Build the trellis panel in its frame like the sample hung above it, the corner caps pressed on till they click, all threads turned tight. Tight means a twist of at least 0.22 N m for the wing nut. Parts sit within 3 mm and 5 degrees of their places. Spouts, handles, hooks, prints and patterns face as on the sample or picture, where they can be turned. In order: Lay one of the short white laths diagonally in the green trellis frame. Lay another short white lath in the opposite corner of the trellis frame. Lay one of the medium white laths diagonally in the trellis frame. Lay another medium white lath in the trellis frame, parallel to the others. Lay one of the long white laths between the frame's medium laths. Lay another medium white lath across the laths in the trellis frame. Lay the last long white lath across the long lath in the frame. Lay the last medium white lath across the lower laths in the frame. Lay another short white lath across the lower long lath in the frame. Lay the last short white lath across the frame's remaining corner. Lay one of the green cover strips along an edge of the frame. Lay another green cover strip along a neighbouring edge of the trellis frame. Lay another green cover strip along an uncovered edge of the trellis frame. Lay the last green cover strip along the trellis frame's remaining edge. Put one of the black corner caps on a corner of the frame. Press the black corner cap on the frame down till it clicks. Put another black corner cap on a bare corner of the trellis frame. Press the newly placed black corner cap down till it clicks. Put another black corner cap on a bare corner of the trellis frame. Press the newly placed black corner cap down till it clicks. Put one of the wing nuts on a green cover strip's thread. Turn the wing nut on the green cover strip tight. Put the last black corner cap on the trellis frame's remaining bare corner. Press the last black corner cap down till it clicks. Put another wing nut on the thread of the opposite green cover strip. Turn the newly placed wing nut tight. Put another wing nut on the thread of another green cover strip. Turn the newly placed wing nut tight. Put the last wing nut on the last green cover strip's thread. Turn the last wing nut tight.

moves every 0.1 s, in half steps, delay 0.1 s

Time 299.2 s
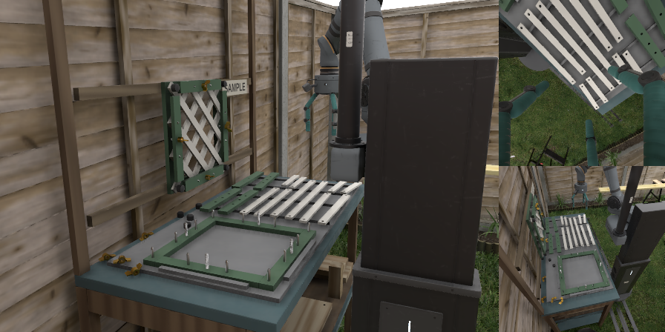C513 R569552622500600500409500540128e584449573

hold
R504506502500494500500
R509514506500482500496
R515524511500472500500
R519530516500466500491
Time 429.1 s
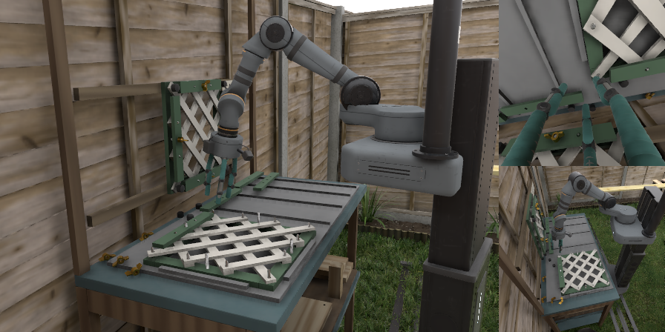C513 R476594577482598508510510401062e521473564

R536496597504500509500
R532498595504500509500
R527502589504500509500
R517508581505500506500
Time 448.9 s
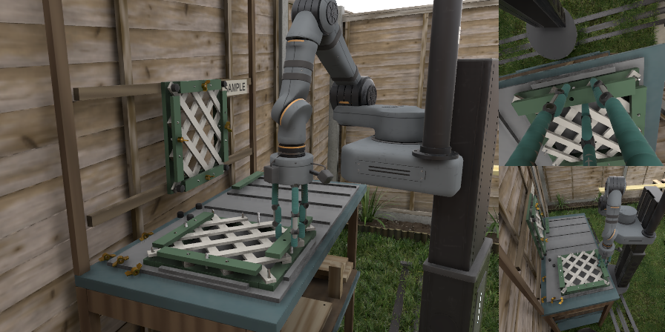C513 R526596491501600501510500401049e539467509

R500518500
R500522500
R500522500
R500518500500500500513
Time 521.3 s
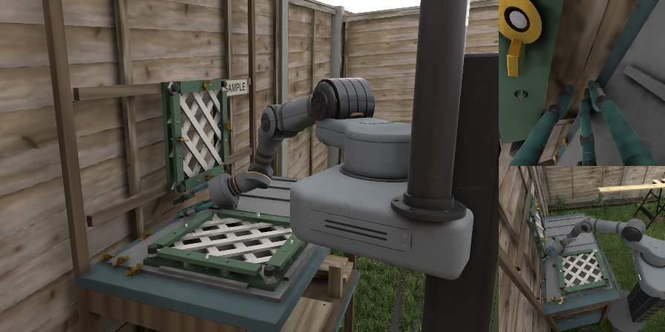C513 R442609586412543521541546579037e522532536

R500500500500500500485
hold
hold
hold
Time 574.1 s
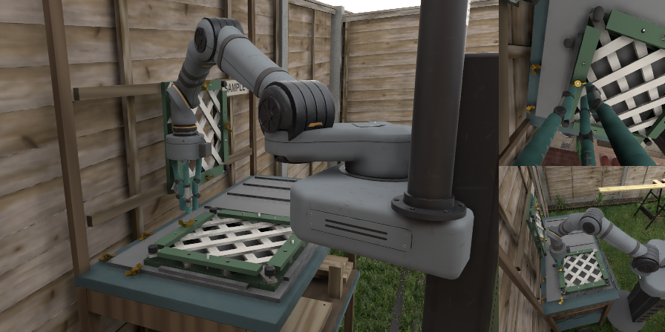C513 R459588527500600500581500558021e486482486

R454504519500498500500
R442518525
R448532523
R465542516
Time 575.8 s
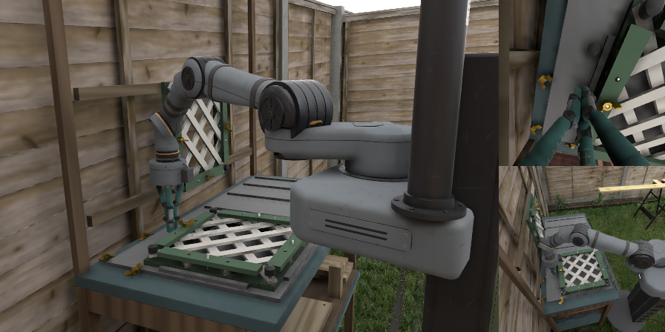C513 R445607533500600500581500559002e477502494

R503522500
R507514500
R510504497
R515502494
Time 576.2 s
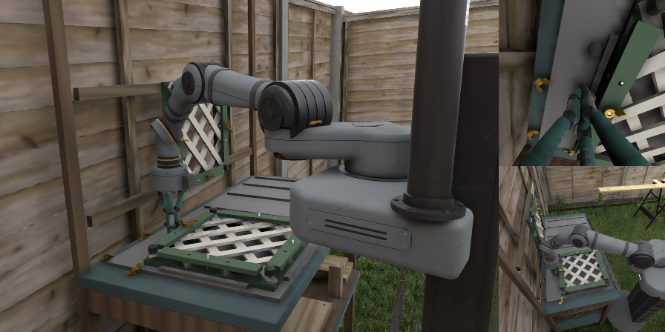C513 R445610533499600501581500559002e477504495

R520502490
R525502490
R531502488
R535502484
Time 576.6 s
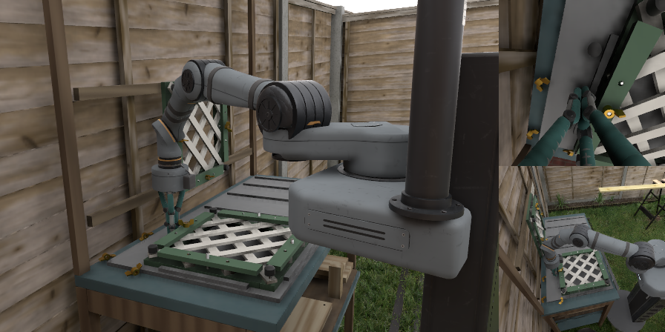C513 R445610533498600502580501559002e477503493

R537502486
R526502491
R520502493
hold
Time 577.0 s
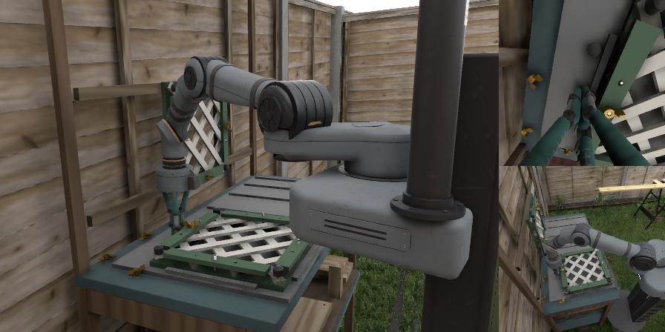C513 R448610531498600501580500560002e479501493

hold
R515502497
R509500499
R503498500
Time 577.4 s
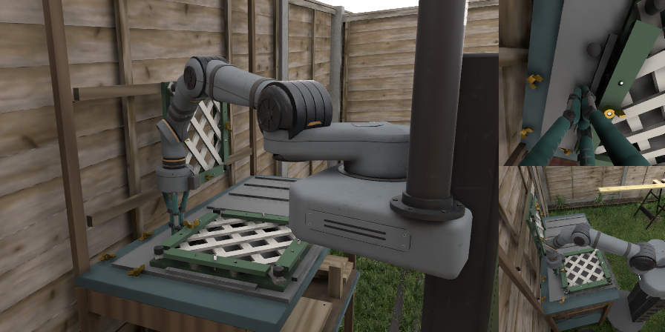C513 R448610531499600501580500560002e479501493

R498494504
R498480504
R497468500
R499468498
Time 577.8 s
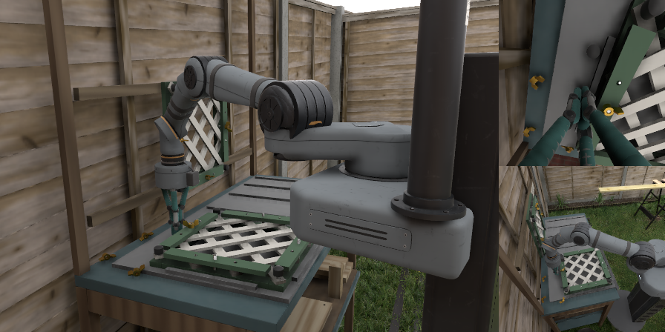C513 R448607532500600500581500559002e478501494

R500474500
R500486500
hold
hold
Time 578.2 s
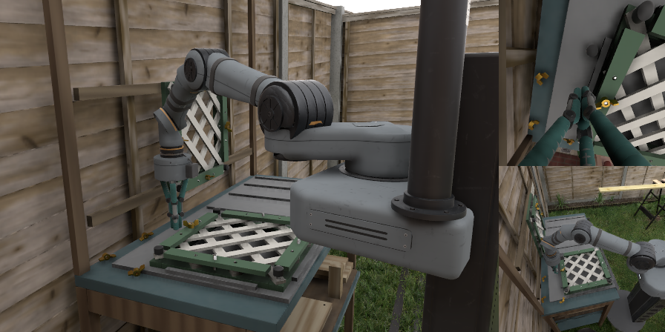C513 R448603532500600500581500559002e479497493

hold
R502510499
R502518499
R502524499
R500526500
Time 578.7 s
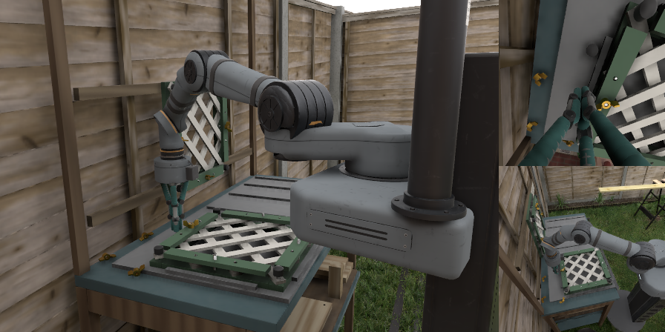C513 R448605532500600500581500559002e478498493

R500524500
R502520499
R506510498500500500500
R511502495
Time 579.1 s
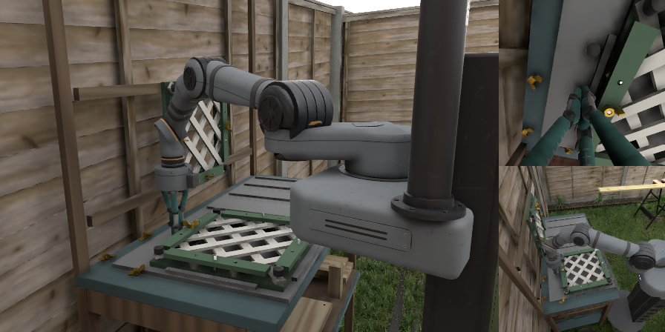C513 R448610532500600500581500559002e478502494

R515500494
R520500490
R526500488
R529500486
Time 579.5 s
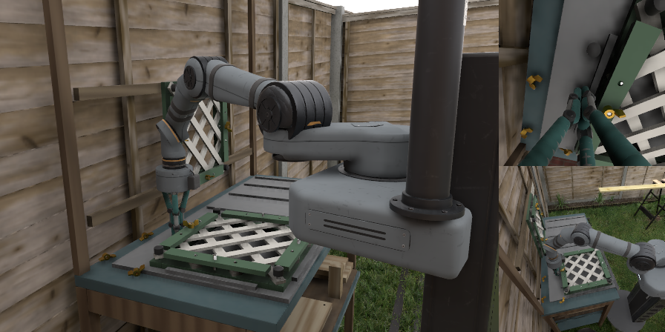C513 R448610531498600502580500560002e479501493

R532502486
R529502486
hold
R516502491496502495500
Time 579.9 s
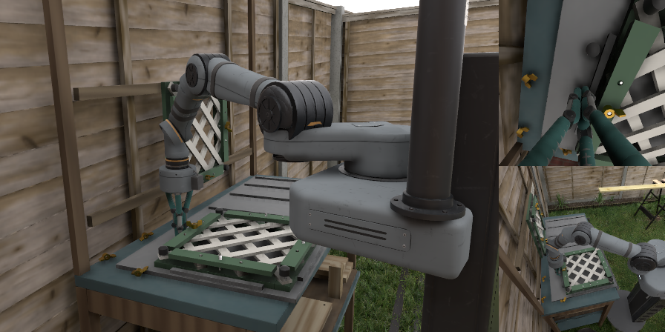C513 R451610531498600502580500560002e480500492

hold
hold
R510502493
R505500496
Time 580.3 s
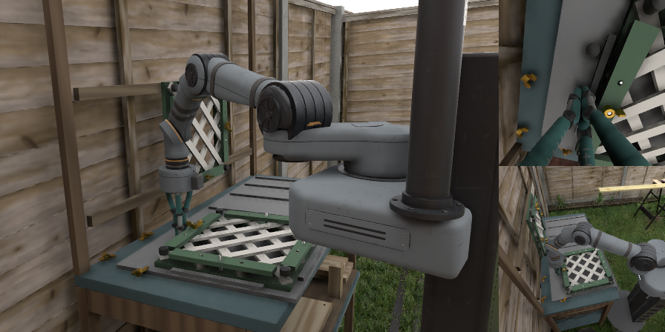C513 R451610531499600501580500560002e480500492

R499498498
R496494501
R494480502
R497468502
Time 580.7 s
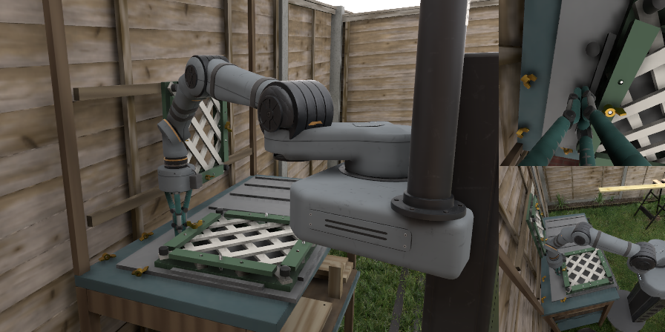C513 R451610530501600500581500559002e479500493

R500468500
R502474499
hold
R500496500
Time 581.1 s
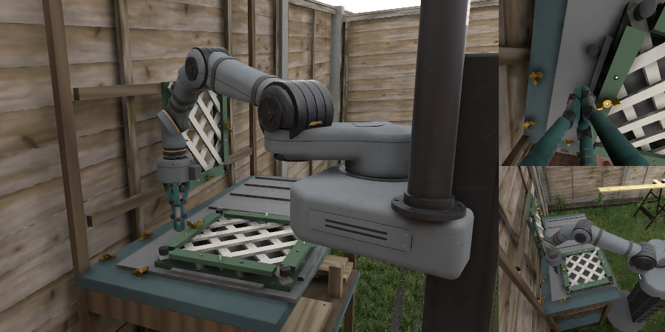C513 R450603531500600500581500559002e479496492

hold
hold
R504500512501500502500
R509498526504500505510
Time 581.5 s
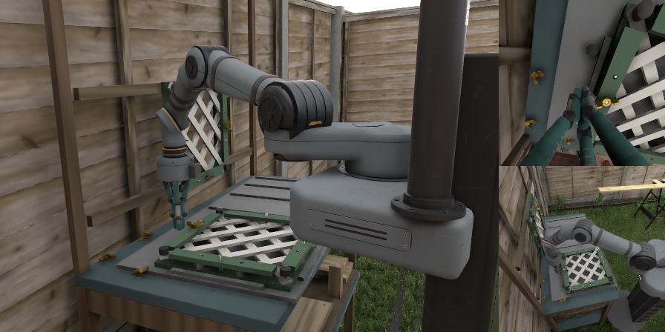C513 R450603531501600500581500559002e479496492

R518496549505500511505
R527492567506502515516
R530490575506502518500
R525492568507500517533e540508531
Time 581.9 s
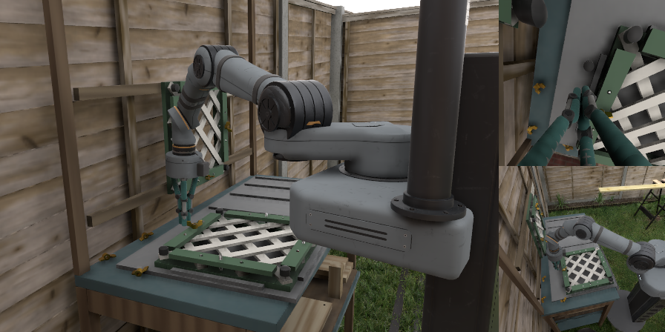C513 R454602540494600504581503559004e485495497

R517498547505500511500
R505504521504500505500
R501506509
R500504503
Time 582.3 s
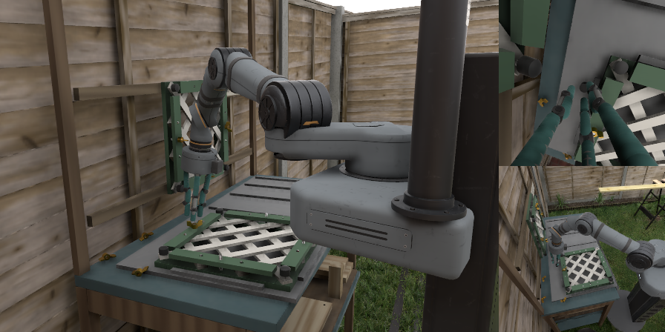C513 R458601551485599507581508559033e491497501

hold
hold
hold
R500500500
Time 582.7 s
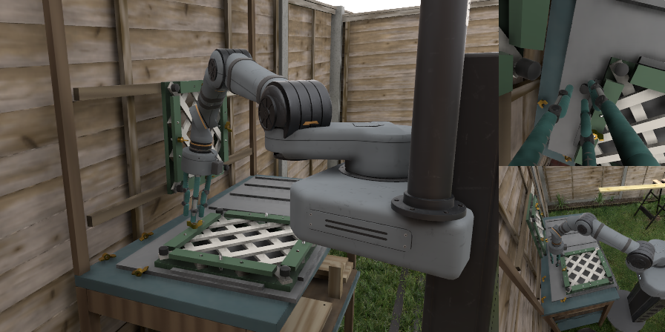C513 R458602551485599507581508559037e491497502

R499500498502498503500
R496498495509496509500
R494502495511494509500
R492514496510496507500
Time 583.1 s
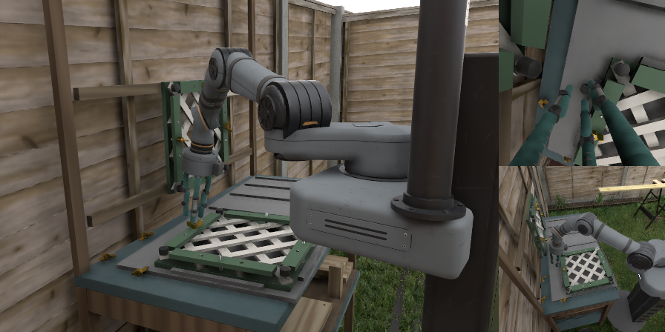C513 R457602551482598510580509560037e492496500

R491524501505498504500
R494528505
R495524506
R497520502
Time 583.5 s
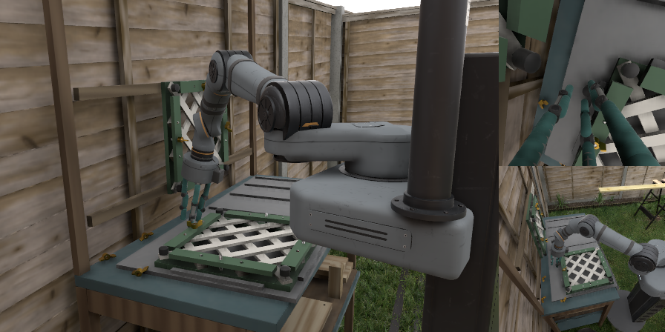C513 R456606551479597514578508562037e492499498

R496510501
hold
hold
R498502501501500502485
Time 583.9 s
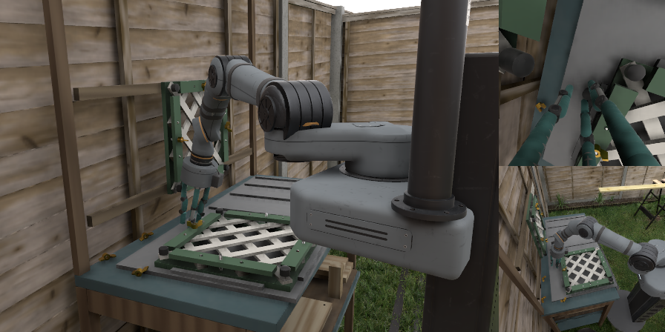C513 R455608551479597514578508562037e491501499

hold
hold
R500502500
hold
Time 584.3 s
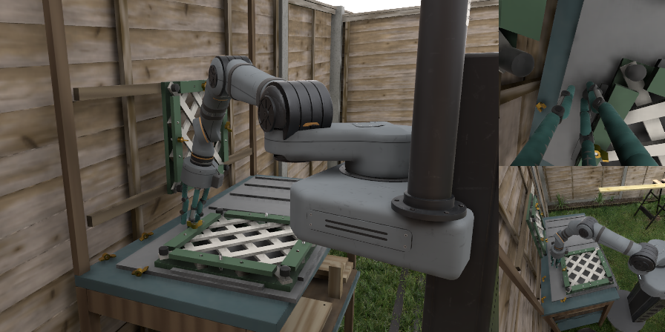C513 R455609551478596514578508562028e491501499

hold
R500502500500500500493
R500502500499500498504
hold
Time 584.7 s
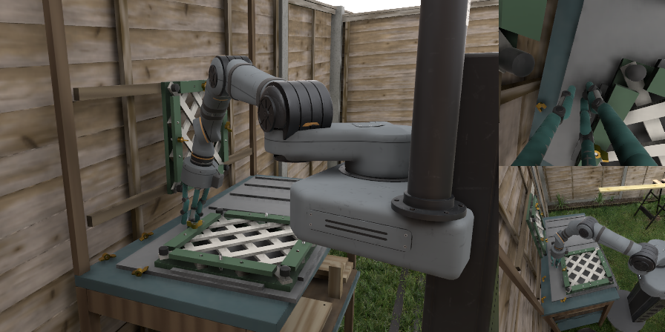C513 R455609551478597514578508562027e491501499

R500502500500500500500
hold
hold
hold
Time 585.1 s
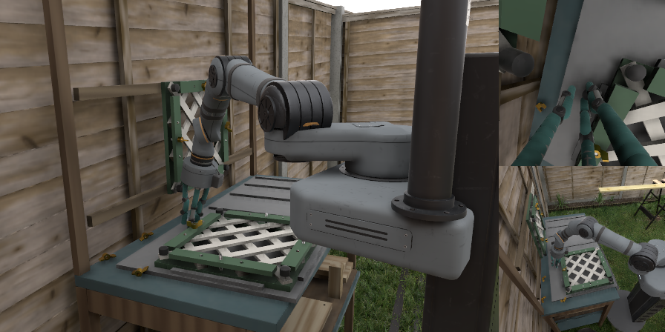C513 R455609551478597514578508562027e491501499

R502490499
R505476496
R508460494
R510450493
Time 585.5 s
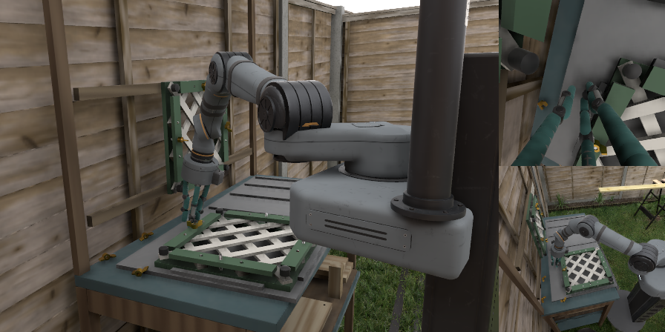C513 R456605551478597514578508562027e492499498

R510448493
R513450493499498498500
R520456493502488496500
R526464491503478493500
